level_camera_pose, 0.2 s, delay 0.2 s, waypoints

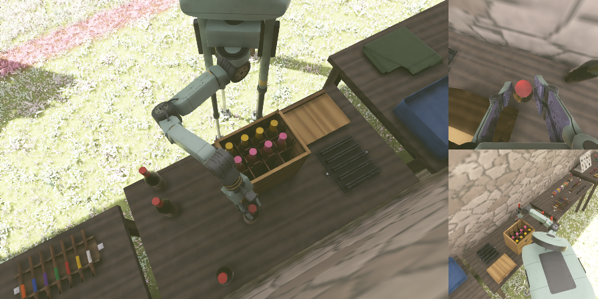R 42 886 148, 40 83 -39, -70 0 -71, 42. Base. Camera 1860, -6 92 39, 100 6 0
R510722287540583461430500429042 B500500500

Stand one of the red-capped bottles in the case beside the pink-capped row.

R510722287540583461430500429000
